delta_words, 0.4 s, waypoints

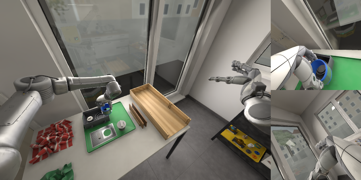R 393 207 384, -29 17 94, 87 -37 34, 104, tips 9 -10 133, 25 112 135, 7 113 135, -11 113 131. L -231 576 495, 0 100 0, 97 0 -24, 71, tips 11 -4 134, 26 -91 135, 7 -91 135, -11 -46 61. Base. Camera 720, 0 64 77, 100 0 0

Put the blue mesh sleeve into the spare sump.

R right 0 tipaway 0 L left 64 down 14 ccw 4 close 15t500481500i499510500m500509499r499499499 B500500500
